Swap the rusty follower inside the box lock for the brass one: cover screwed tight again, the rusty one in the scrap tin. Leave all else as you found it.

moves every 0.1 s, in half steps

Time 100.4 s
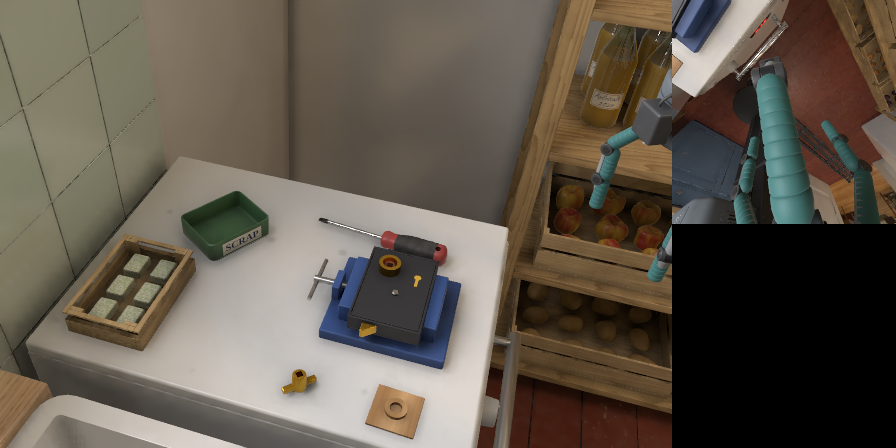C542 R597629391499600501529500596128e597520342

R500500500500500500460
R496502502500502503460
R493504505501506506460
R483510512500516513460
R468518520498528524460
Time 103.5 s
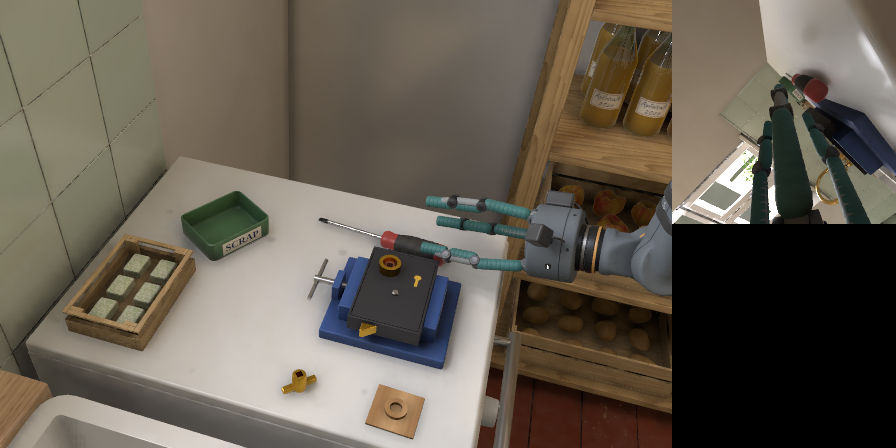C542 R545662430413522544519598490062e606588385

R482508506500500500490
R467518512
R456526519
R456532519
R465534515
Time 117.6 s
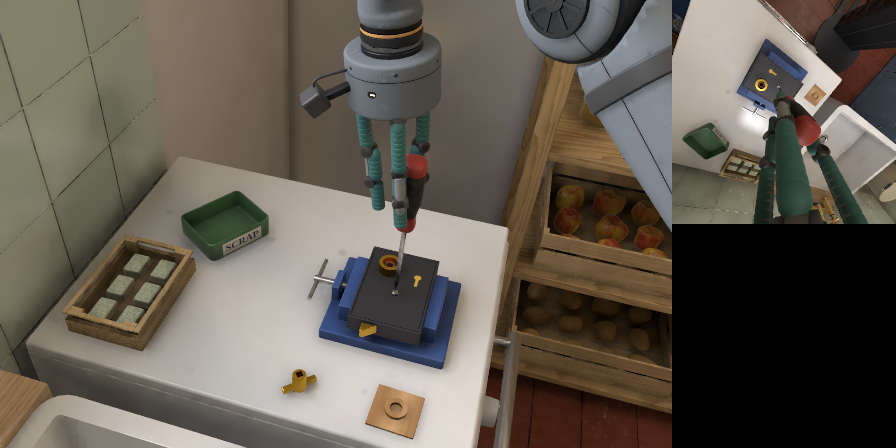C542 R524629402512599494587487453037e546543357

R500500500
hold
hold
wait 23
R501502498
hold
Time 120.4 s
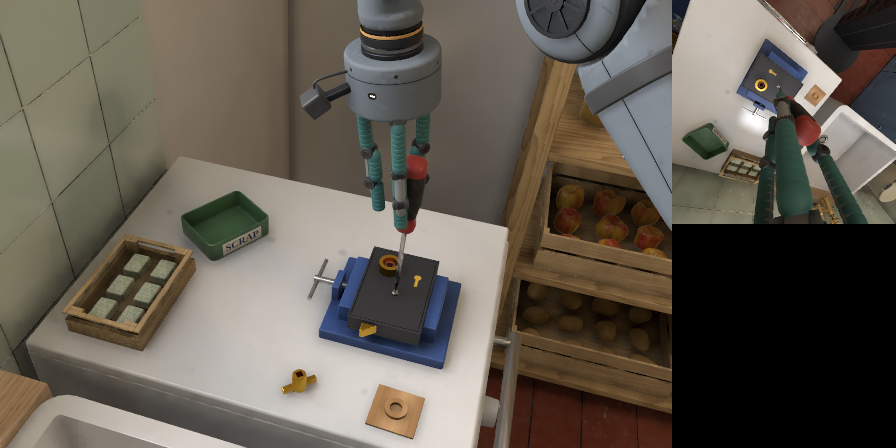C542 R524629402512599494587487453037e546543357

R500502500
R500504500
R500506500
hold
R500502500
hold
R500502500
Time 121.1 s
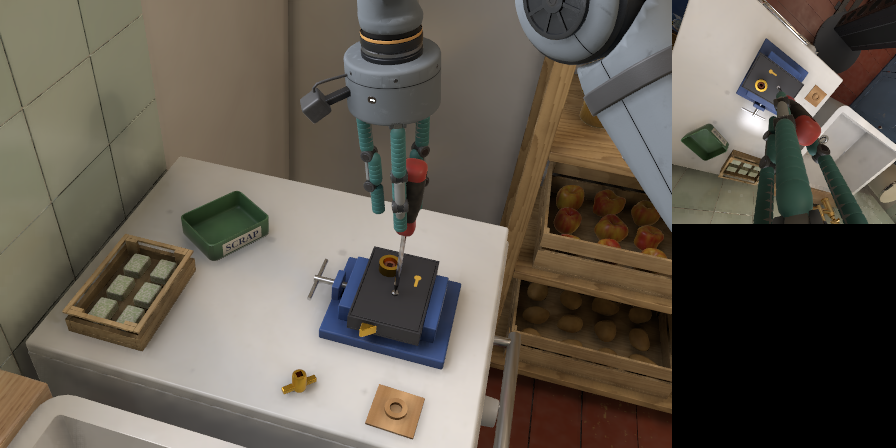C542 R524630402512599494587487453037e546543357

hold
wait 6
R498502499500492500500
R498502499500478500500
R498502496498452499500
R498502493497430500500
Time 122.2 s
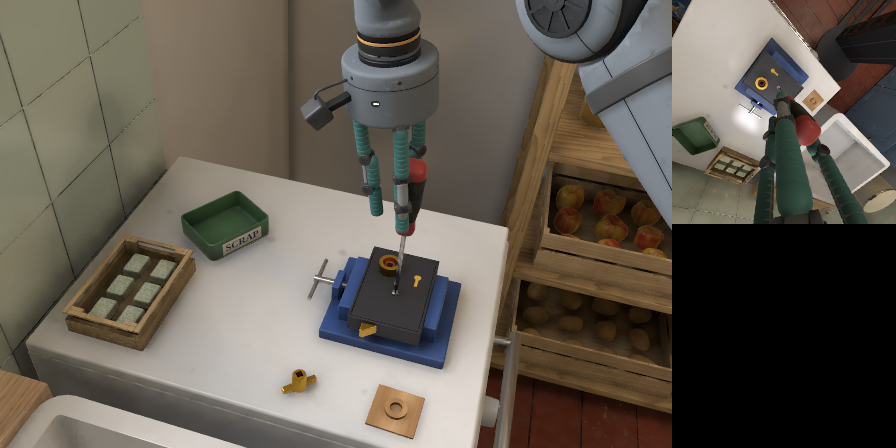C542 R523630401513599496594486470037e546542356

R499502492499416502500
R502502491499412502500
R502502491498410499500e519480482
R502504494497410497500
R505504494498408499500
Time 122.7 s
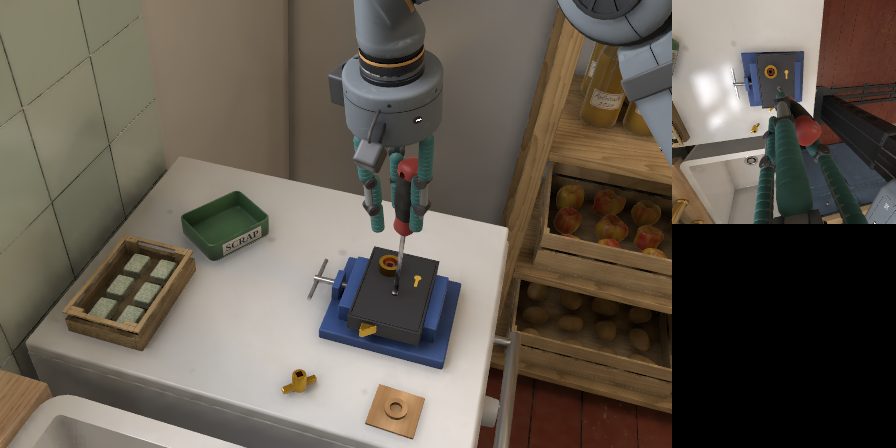C542 R523630399512599507586486549037e550536350

R507504495497410500500
R507504495498410499500
R507504498498410499500
R507504498498408499500
R508504499498408499500
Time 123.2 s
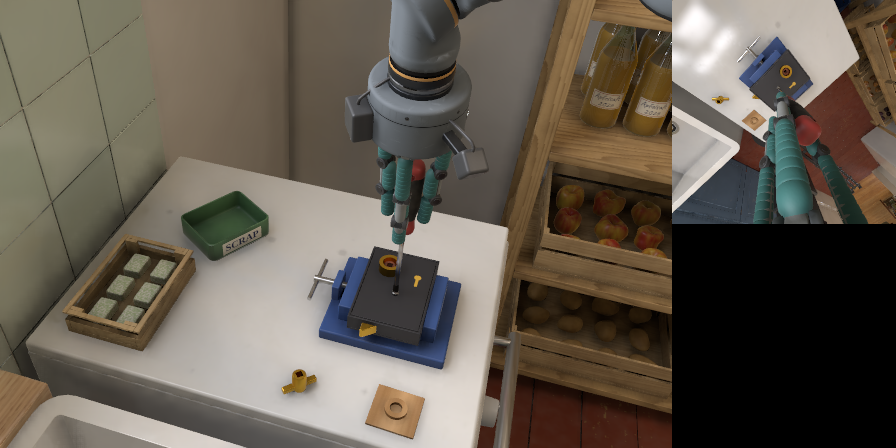C542 R525630397502599514519486597037e558530346

R508506499498410499500
R509506502498410499500
R507506503497410497500
R508506506497410497500
R508506506498410499500
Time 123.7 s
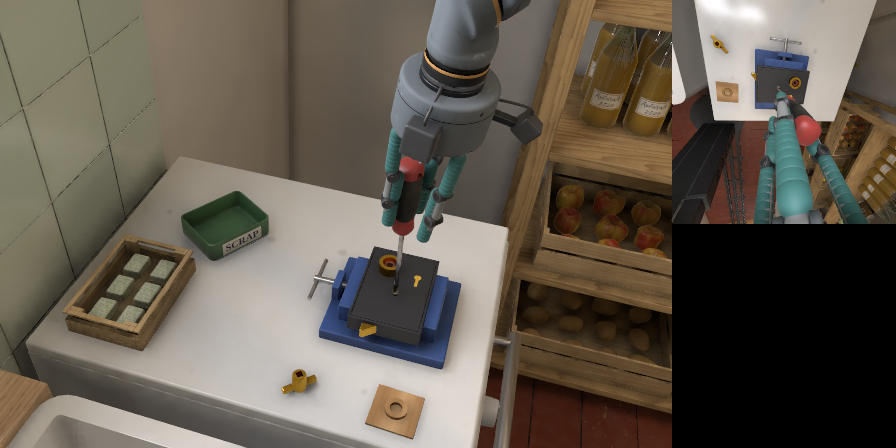C542 R528630398491599511439486578037e566529348

R506506505498410499500
R505506507498412499500
R502506507498420499500
R501506506500444500500
R500506503500468500500
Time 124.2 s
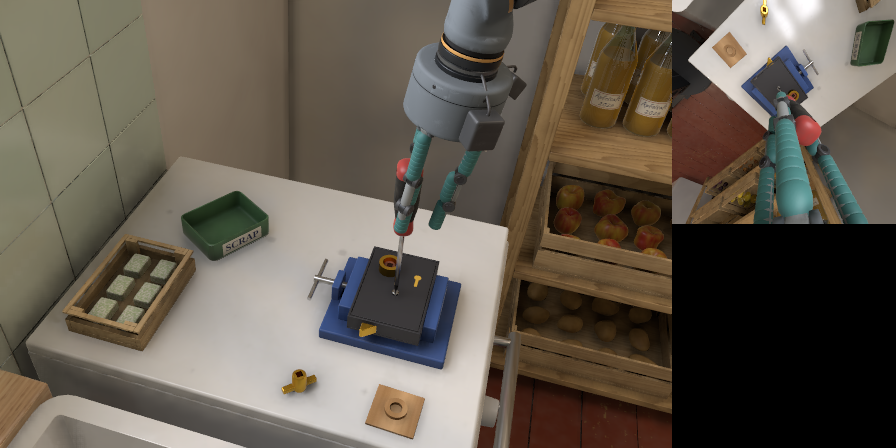C542 R529630399486599502403486517037e569533353

hold
R499506502498498499500
R499506502498500499500
hold
R500506500
hold
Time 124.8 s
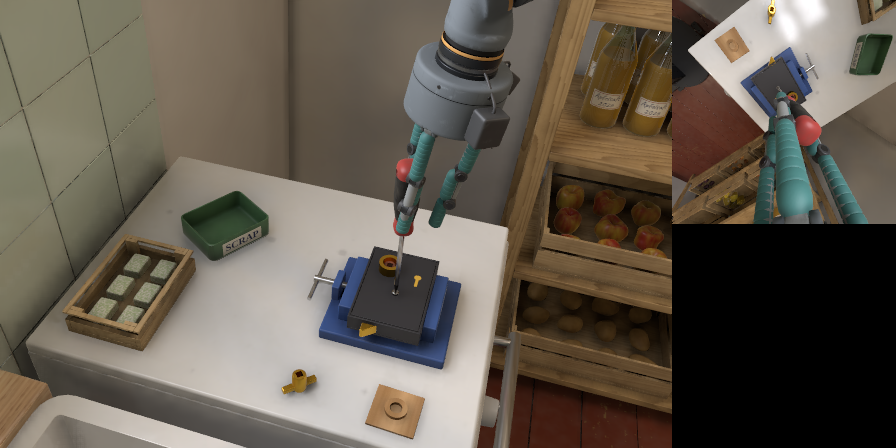C542 R529630399486599501402486510037e569533353

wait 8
R500500500
R500490500
R500468500
R502450504499506502500
R504452514495520509500
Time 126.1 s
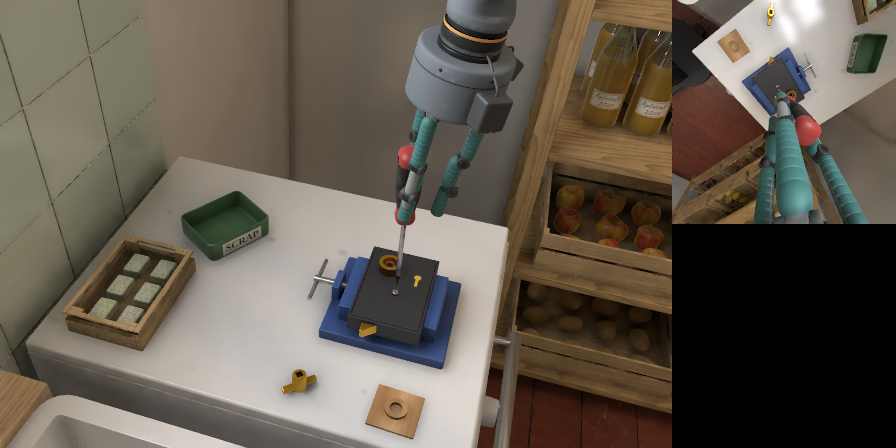C542 R529624400486599501402486512037e570531352

R510468526489536517500
R520494542480556525500
R523516552472572531500
R523530554468578533500
R521536553465580531500
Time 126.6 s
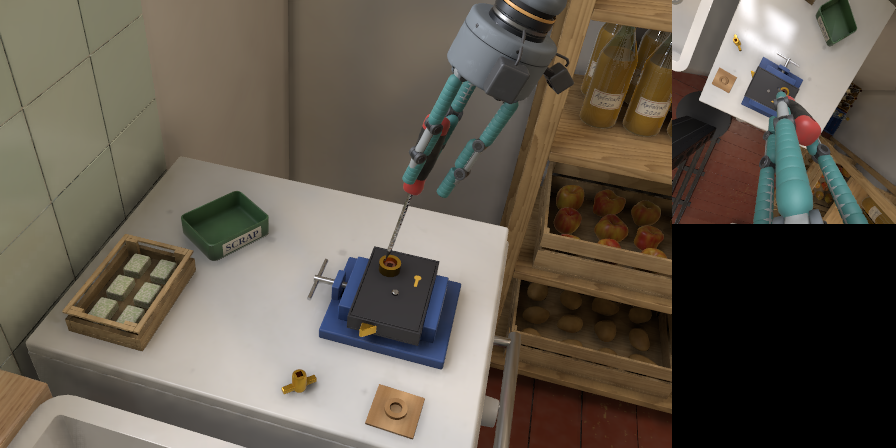C542 R534623411462593495428474564037e580536361

R519538549460580530500
R518538545459578529500e553542543
R516540541459576529500
R514542537456574529500
R511544534453570529500
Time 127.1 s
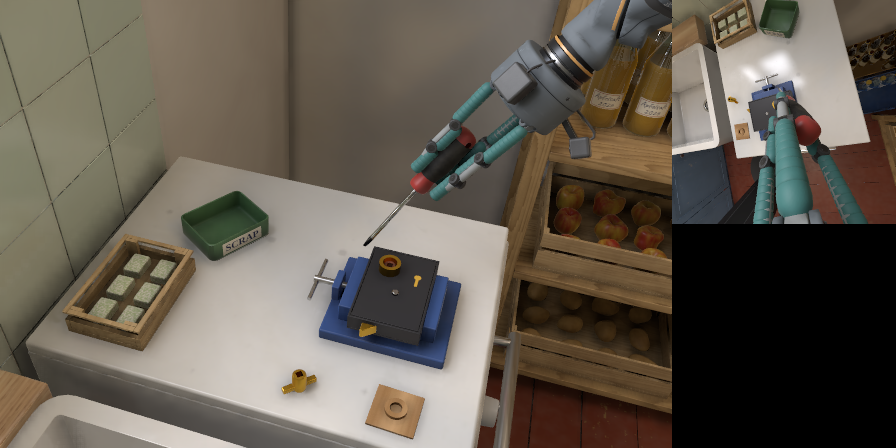C542 R539634422436577499494497600037e593547372

R506546533452568528500
R505548529449566528500
R502548523448564530500
R499546520449562531500
R496548517449558531500
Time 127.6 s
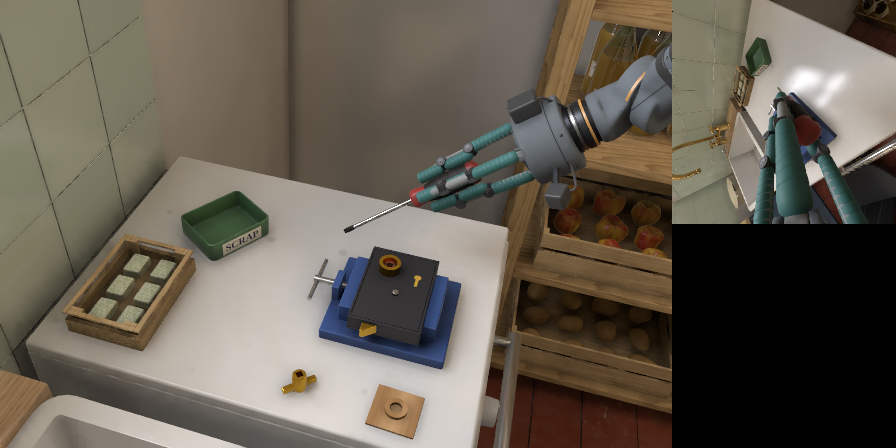C542 R540646429419558511544547577037e600561380

R492550517450554534500
R490550515450554537500
R486550514450552539500
R483550512450548542500
R480552509452542543500
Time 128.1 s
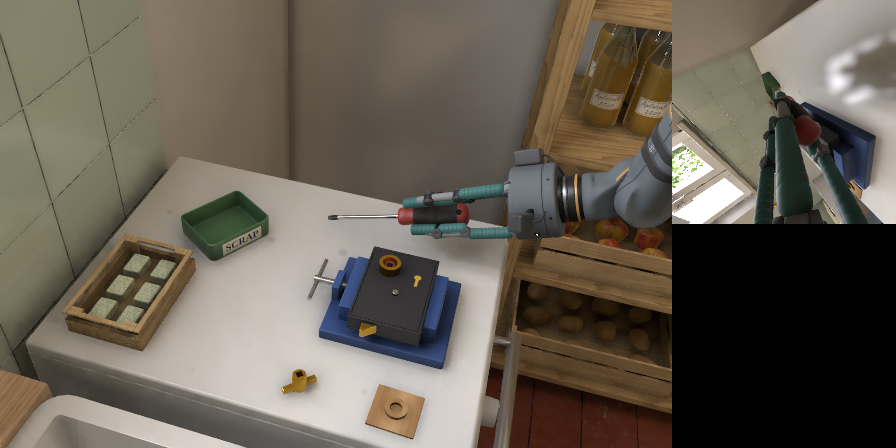C542 R537660433412536531543588521037e601580385

R480552509458538543500
R484548507469528532500
R487544503481518521500
R493532499491508511500
R498522499
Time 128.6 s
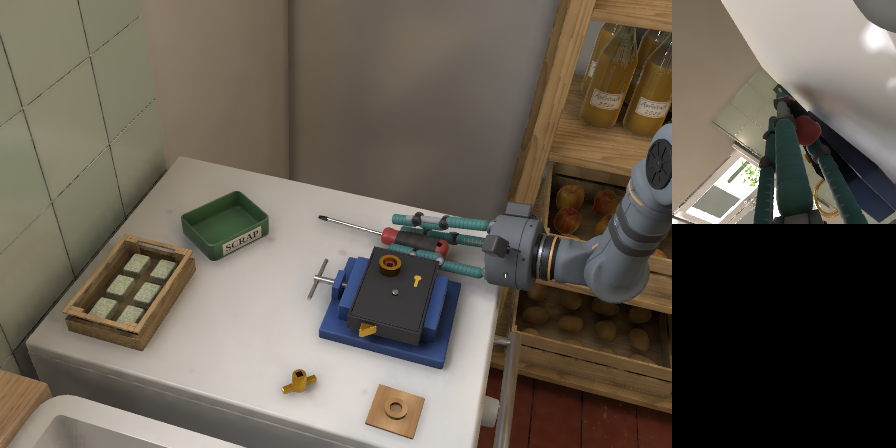C542 R534672435412521544519598491037e597600384

R500512500
R498508499498500499500
hold
hold
hold
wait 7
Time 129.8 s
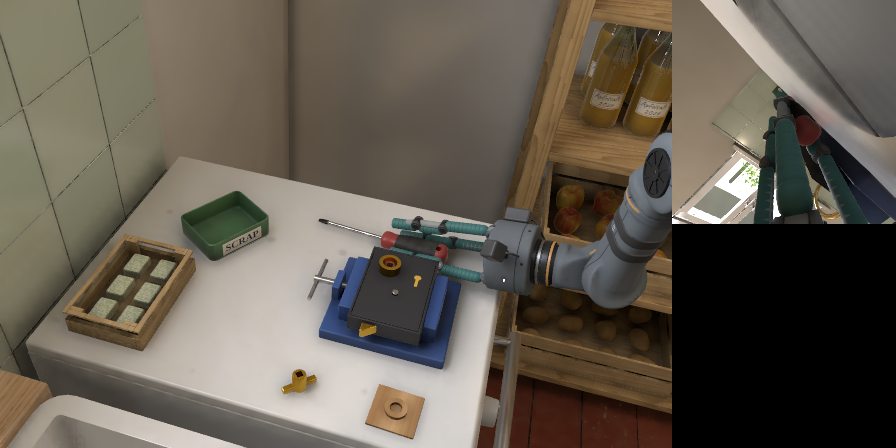C542 R534674435413522544519598490037e597601384

hold
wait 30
R500498500500500500510
R500496500500500500521
R499488502
R500476500
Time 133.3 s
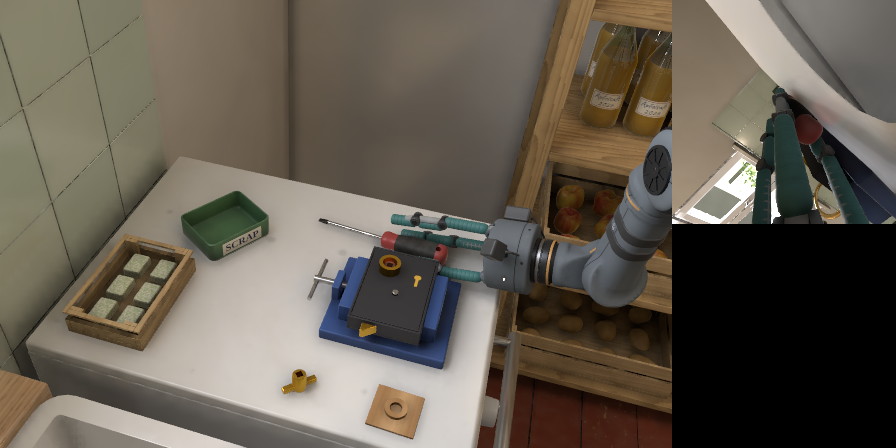C542 R534673435413522544519598490053e597600384

R500450500
R500428500
R501420498494500501500
R499426494489500501500
R496450489473500499500
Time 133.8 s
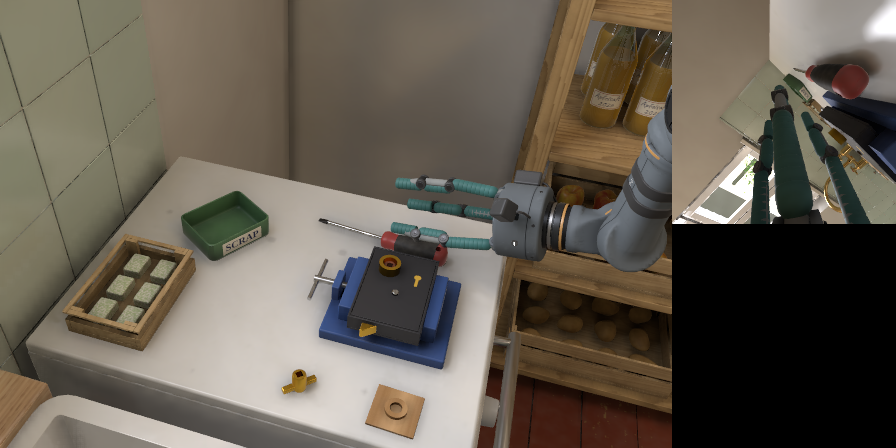C542 R534655434413524544519597486058e597581385

R492478481456502498500
R492496475443506495500
R491502470437510492500
R491504470435516491500
R492504468436520490462
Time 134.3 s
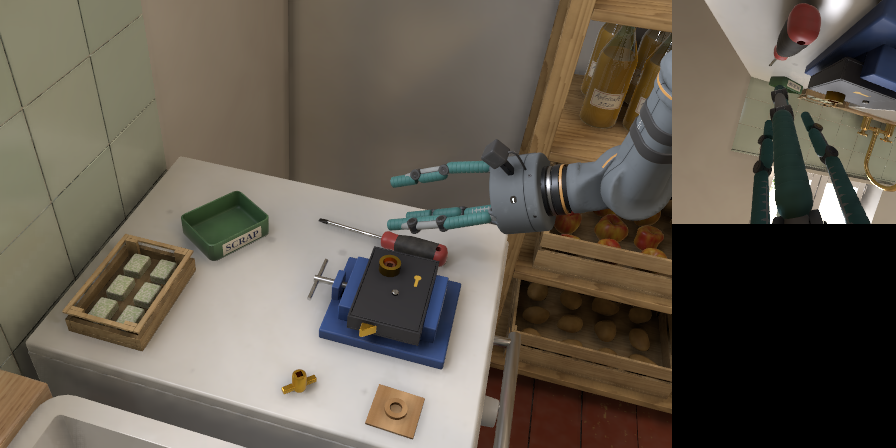C542 R532653428418547532519576438058e592563382

R492504468439522487500
R494504469440526485500
R492502468443530482500
R492502468444532480500
R491504467448534478500
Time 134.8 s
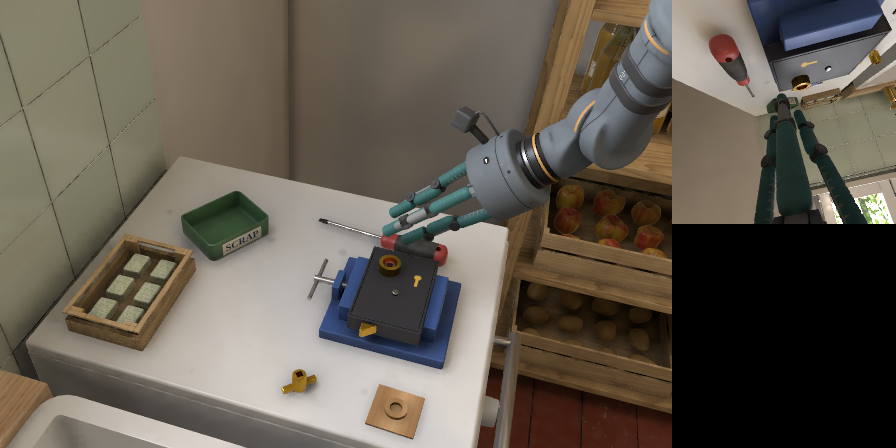C542 R530653419433571519505530405027e583550375

R494504469452538477500
R494504469453542475500
R494502469457544473500
R494502469461546471500
R495502468466548470500
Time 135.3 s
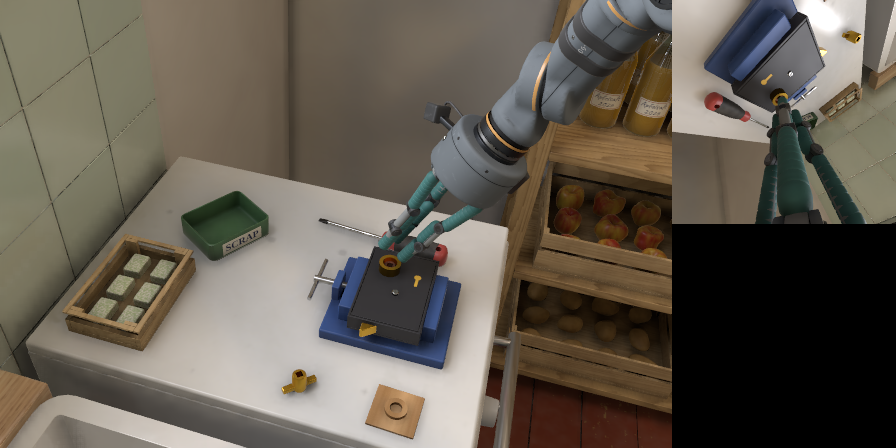C542 R528654411455589508470493405020e570543368

R497504469471550466500
R498504468476550466500
R500502469479552465500
R500502472485552465500
R499508473489548466500
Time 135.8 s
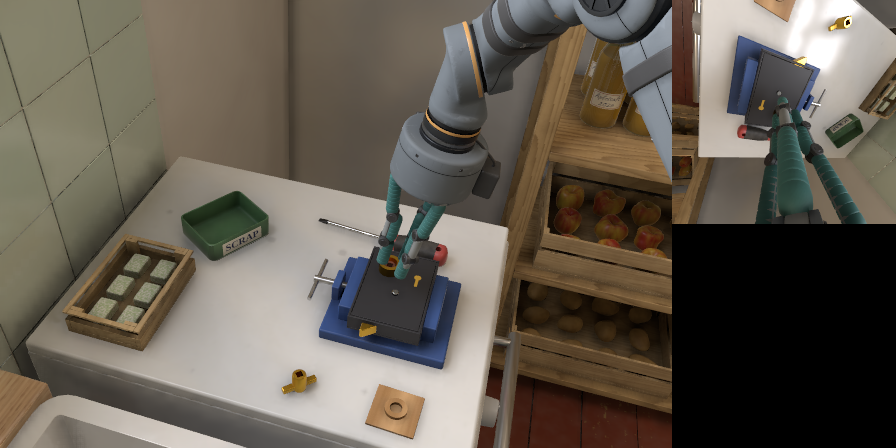C542 R526654404485599502428490431020e554542361

R499516476493540471500
R500528484497526482500
R502534491498514490500
R501530496
R500522497
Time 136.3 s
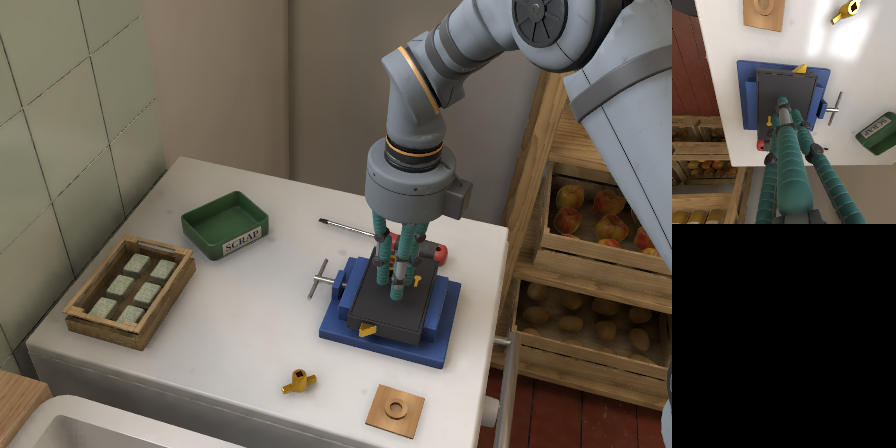C542 R526661400500600499415499448020e546547360

R498514499
R500510500
R500508500
R501506498
R501504498501500498500
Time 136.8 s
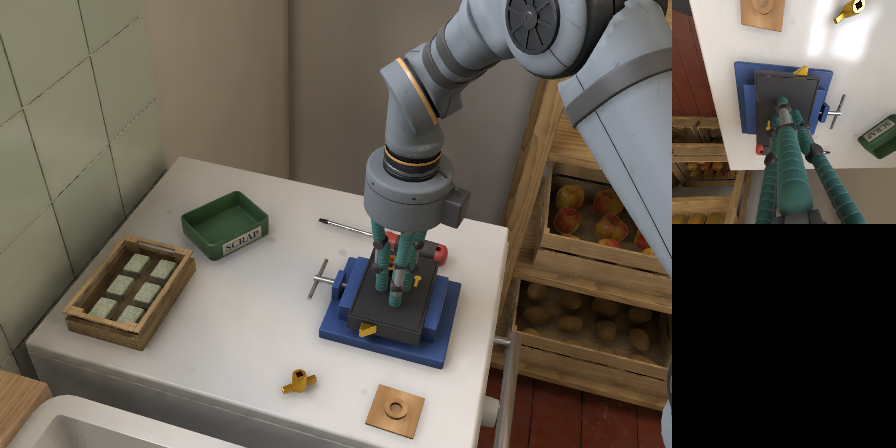C542 R526663400499600500415499448020e545549361

hold
hold
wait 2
R503502500
R503500500498500499486
hold
